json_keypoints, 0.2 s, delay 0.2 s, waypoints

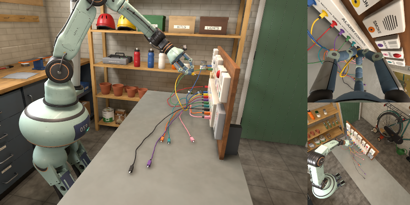R 586 201 250, 76 -17 -62, 13 -91 40, 4, tips 0 -13 145, 4 1 144, -11 7 146. Base. Camera 621 -855 477, -19 91 -36, 98 22 3
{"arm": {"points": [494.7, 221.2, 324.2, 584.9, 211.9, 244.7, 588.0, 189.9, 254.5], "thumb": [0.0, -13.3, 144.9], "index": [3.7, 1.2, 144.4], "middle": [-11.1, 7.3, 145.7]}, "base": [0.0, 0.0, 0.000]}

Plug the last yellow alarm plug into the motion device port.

{"arm": {"points": [504.9, 257.6, 337.5, 595.9, 258.4, 258.6, 600.8, 240.7, 266.7], "thumb": [0.0, -6.0, 141.5], "index": [2.1, 0.1, 143.1], "middle": [-4.1, -1.0, 140.9]}, "base": [0.0, 0.2, 0.000]}
